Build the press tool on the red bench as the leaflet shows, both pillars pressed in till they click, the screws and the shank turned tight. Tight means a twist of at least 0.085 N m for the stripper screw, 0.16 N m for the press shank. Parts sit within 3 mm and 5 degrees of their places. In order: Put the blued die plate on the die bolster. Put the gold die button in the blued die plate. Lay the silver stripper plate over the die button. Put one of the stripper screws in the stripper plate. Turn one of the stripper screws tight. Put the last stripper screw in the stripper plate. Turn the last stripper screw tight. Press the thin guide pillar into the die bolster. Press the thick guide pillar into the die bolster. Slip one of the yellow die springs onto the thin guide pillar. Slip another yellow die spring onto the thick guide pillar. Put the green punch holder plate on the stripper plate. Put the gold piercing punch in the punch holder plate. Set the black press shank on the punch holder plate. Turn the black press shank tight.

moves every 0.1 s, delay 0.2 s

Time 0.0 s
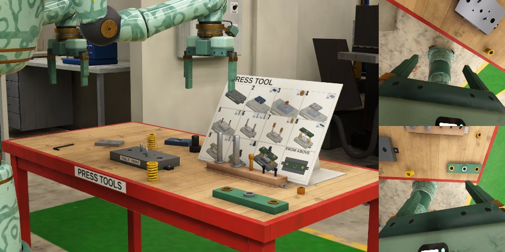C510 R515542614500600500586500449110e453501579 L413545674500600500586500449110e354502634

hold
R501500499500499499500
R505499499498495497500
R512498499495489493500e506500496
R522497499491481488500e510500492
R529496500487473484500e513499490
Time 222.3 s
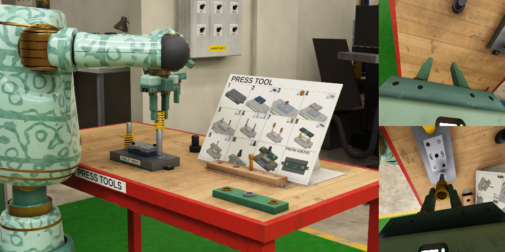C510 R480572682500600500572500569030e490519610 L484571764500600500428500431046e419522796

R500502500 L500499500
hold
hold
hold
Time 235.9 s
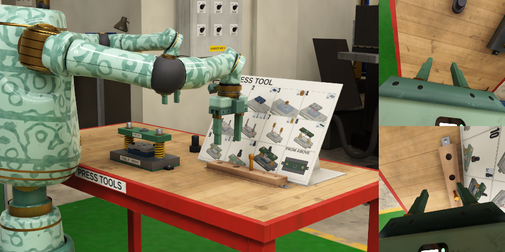C510 R532583652499600500572500569070e488530593 L484571764500600500428500431046e419522796

R522501496
R509500499
hold
hold
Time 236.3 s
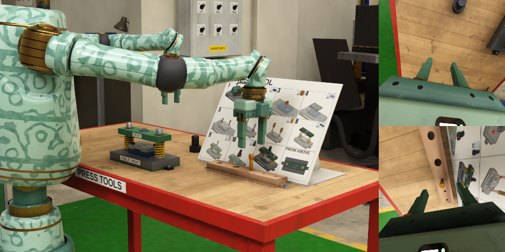C510 R546584648499600500573501569070e489530603 L484571765500600500428500431046e419522796

hold
hold
R499507500500500500465
R499515499
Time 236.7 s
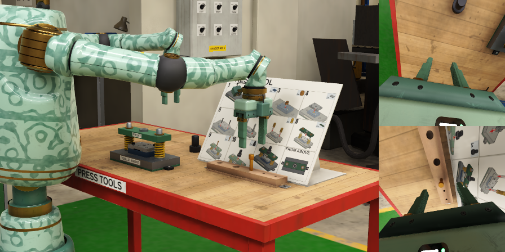C510 R546584649500600500573500569070e489530603 L484571764500600500428500431046e419522796

R499517499
R499515500
R499508500
hold
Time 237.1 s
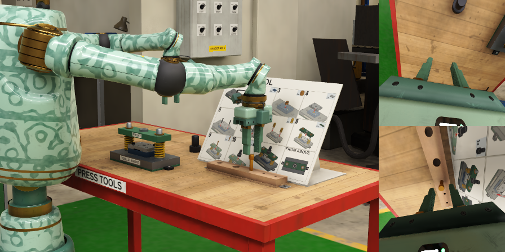C510 R546590648499600500573500569035e489533604 L484571764500600500428500431046e419522796

hold
hold
R499500500500500499465
hold
hold
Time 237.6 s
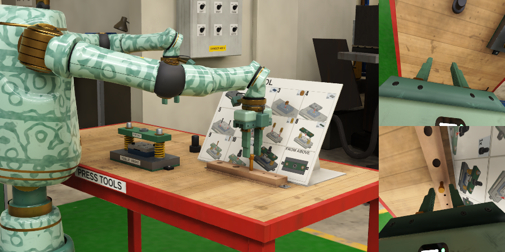C510 R546591648500600500573500569035e488534604 L484571764500600500428500431046e419522796

R500499500
R500493500
R500481500
R495473505
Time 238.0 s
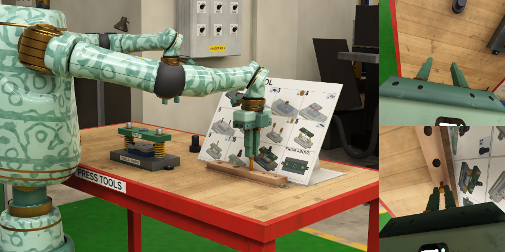C510 R545592648500600500573499569014e488534603 L484571764500600500428500431046e419522796

R487472514
R476475526499500501500
R467478538
R459481545
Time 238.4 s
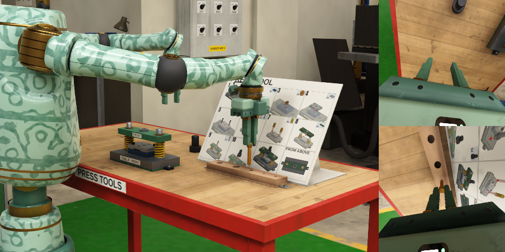C510 R543582651501600500573499569014e489530602 L484571764500600500428500431046e419522796

R455482547
R451483546
R448484543
R445484538
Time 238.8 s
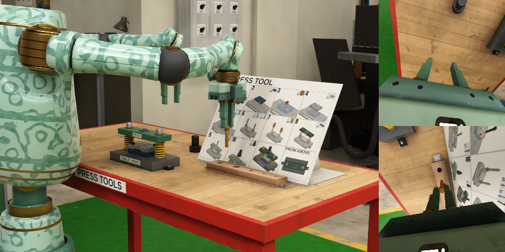C510 R527573669501600500573499569014e490525607 L484571764500600500428500431046e419522796

R442484531
R438484525
R436484521
R437486517
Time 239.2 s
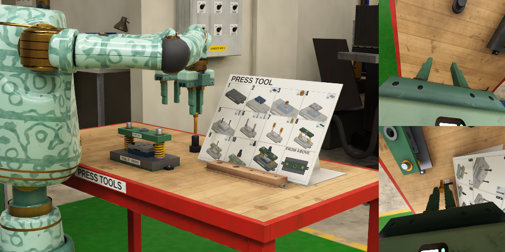C510 R503567685501600500573499569014e490519614 L484571765500600500428500431046e419522796

R440490515
R450496512
R465504508
R480506504
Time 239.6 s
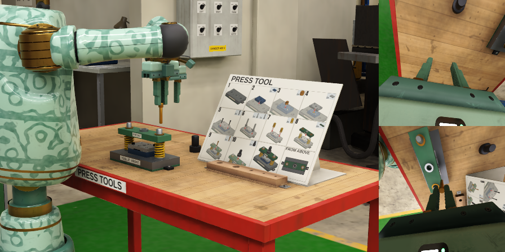C510 R477561693501600501573499569014e489511622 L484571765500600500428500431046e419522796

R492504501
hold
hold
hold
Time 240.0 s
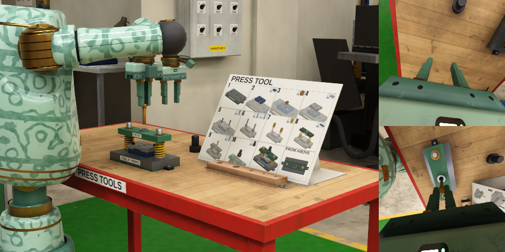C510 R467563695500600501573499569014e488510626 L484571764500600500428500431046e419522796

R499505500
R499510500
R499510500
R499508500
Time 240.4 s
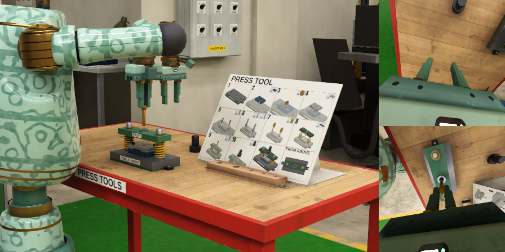C510 R467565695500600500573500569014e488511626 L484571764500600500428500431046e419522796

R499507499
R499505499
R500502500
R500501500
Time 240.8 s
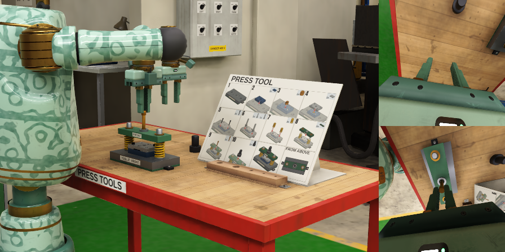C510 R466568695500600501573500569014e488514626 L484571765500600500428500431046e419522796

hold
hold
R499508500
R499517500
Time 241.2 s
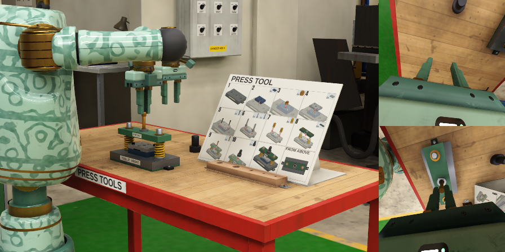C510 R467569695500600501573500569014e488514626 L484571765500600500428500431046e419522796

R499521500e500519499
R500520500e499519500
R500516500e499514500
R499511500e499509500
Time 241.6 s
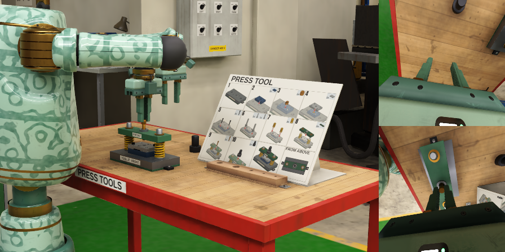C510 R467576695500600500573500569014e488519626 L484571764500600500428500431046e419522796

hold
R500501500
R500500500
hold
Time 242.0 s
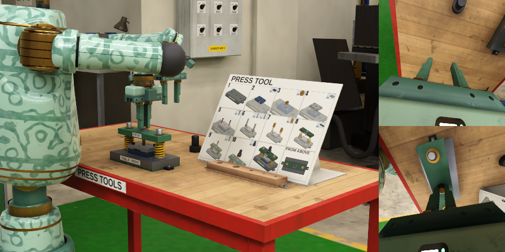C510 R467580695500600501573500569014e488524626 L484571764500600500428500431046e419522796

R500500500500500499515 L499500500500500500504
hold
hold
hold
R499498500 L501500498
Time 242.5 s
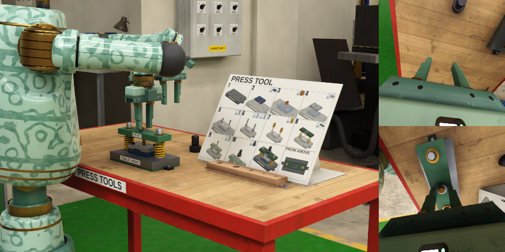C510 R467581696501600501573499569029e488524626 L484571765500600500428500431050e419522796

R499490500 L508505489
R501482496 L516512478
R508481478 L524520465
R514485458500500501500 L530524456
R518490444e505497442 L533526451
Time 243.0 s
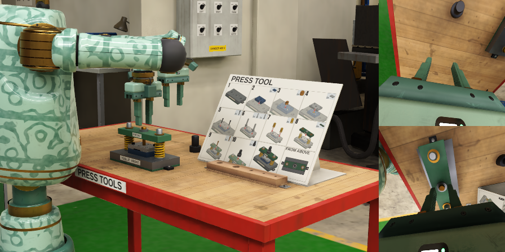C510 R467577695501600501573499569029e488520626 L488574760500600500428500431050e423523793

R520494439e500501435 L532525453
R521498437e493502434 L525520464
R521498436e486502432 L517513475
R520499435e480503433 L508507487
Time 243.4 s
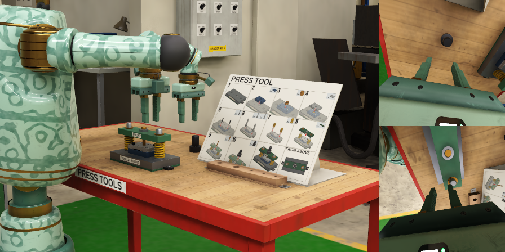C510 R475572673501600501573499569029e490518602 L501585741499600500428499431050e440530779

R520500436499500501500e474504436
R520499439
R519499443
R514500454
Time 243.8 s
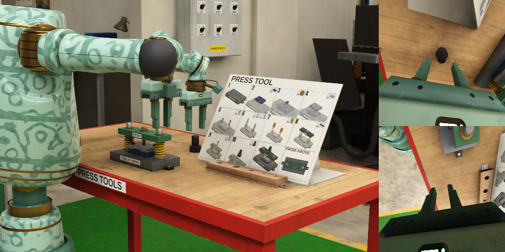C510 R484571646500600501573499569029e482520573 L506589734500600500428500431050e445532773

R510500468
R506500484
hold
hold
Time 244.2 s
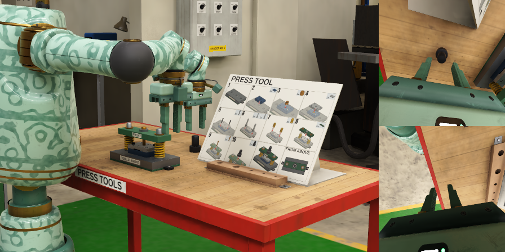C510 R491571626500600500573500569029e471520556 L506589734500600500428500431050e445532773

hold
L500512499
L500525499
L499530500
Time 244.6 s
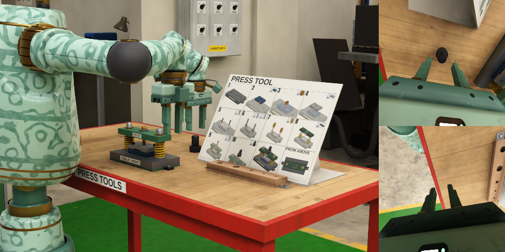C510 R492571625500600500573500569029e471520556 L506589734500600500428500431050e445532773

L499526500
L499515500
hold
hold
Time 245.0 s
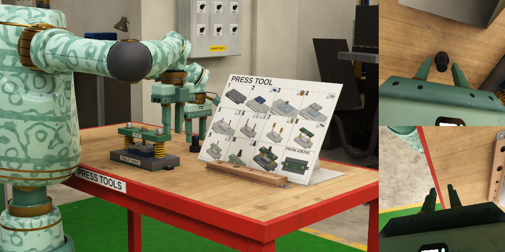C510 R492571625500600500573500569029e471520556 L506600734500600500428500431050e444538771

hold
hold
L499500500500500500460
L499500500500500500460
L500499500500500500468
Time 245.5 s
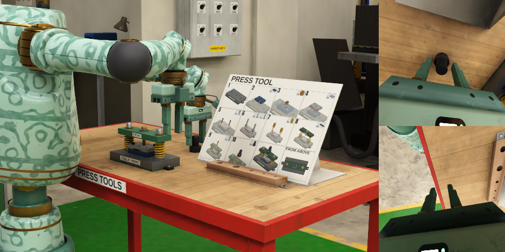C510 R492571625500600500573500569029e471520556 L506601734500600500428500431050e444539771

L500499500
L500497500
L500493500
L498488499500499500500
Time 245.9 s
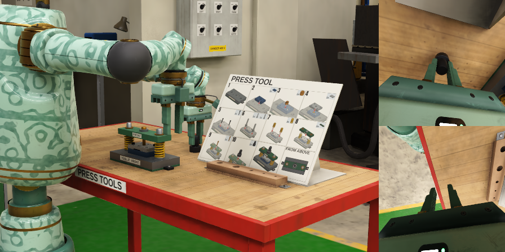C510 R492571625500600500573500569029e471520556 L506601734500600500428500431025e444539771

R499499499 L495486496500496500500
L489481490500489500500
L481473481500480500500
L472469473500472500500
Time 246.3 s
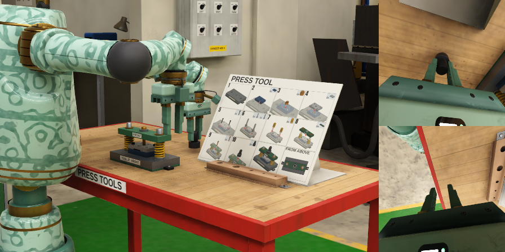C510 R492571625500600500573500569029e470520556 L505597733500600500431500427025e444537772

L465468467500465500500
L462468463500460501500
L460468462500459501500
L460469461500459501500
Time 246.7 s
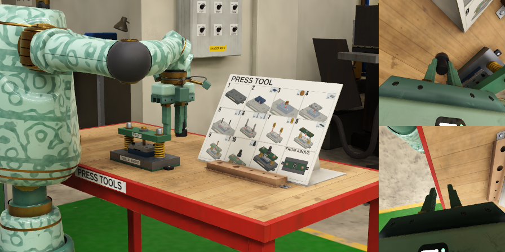C510 R492571625500600500573500569029e470520556 L492584721501600500470501405025e444528775

L460470461499459501500e510465487
L463474465499462501500e509467484
L467480469500466501500e508468483
L474488476500474501500e507477483
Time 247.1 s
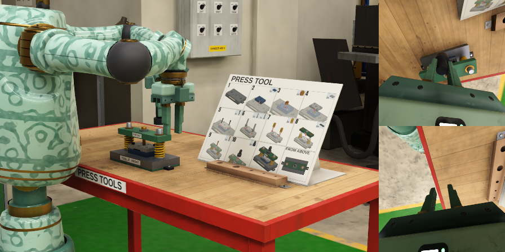C510 R492571625500600500573500569029e470520556 L476571704501600500530500405025e448513772

L482498484500483500500
L490503491499490500500
hold
hold
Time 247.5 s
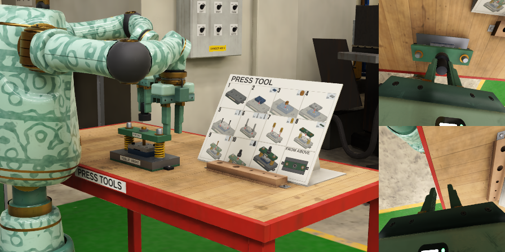C510 R492571625500600500573500569029e470520556 L466568695500600501560500420025e451503765

hold
L500505499
L500512499
L500512499
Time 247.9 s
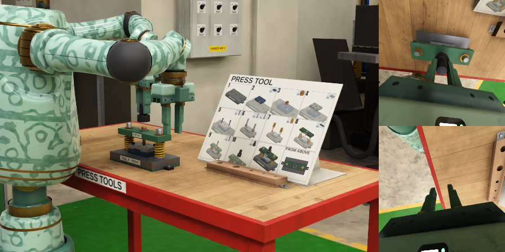C510 R492571625500600500573500569029e470520556 L466569695500600500562500421025e451503765

L499508499500500499500
L499505500
L499503500
L499502500
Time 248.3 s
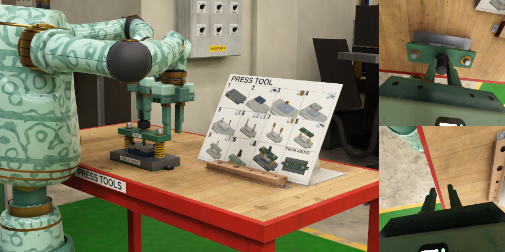C510 R492571625500600500573500569029e470520556 L466574694501600500562500421025e452506764

L499501500
hold
L500499500
hold
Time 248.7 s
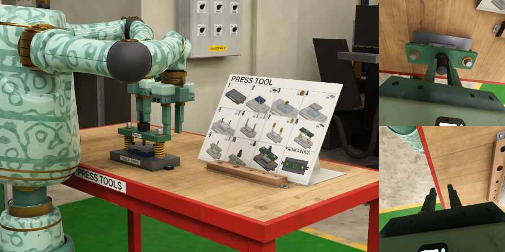C510 R492571625500600500573500569029e470520556 L466575695500600500562500421025e452507764

hold
L500500500
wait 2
L500500500501523500500
L500500499501546500500e501517502
L500500499500554500500
L500499499500555500500
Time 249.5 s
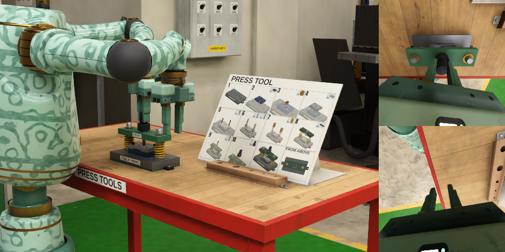C510 R492571625500600500573500569029e470520556 L466575695500600500542500409024e452509764

L499499499500556500500
L499499500500555500500e499521501
L499499500500555500500
L500499500500555500500
